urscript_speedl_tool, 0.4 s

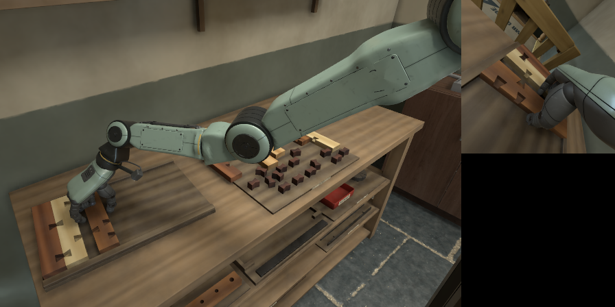R -386 610 601, -10 99 13, -82 -1 -57, 37, tips 20 18 149, 19 93 150, 8 54 81, -13 50 71. Base. Camera 649, 0 56 83, 100 0 0

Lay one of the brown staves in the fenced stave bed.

speedl(in_tool([-0.002, -0.005, -0.018, -0.37, 0.00, 0.06]), a=5)
rq_move(179)
set_thumb([0.000, 0.007, 0.000])
set_index([0.000, 0.000, 0.000])
set_middle([0.000, -0.003, 0.013])
set_ring([0.000, -0.003, 0.015])
set_base([0.000, 0.000, 0.000])
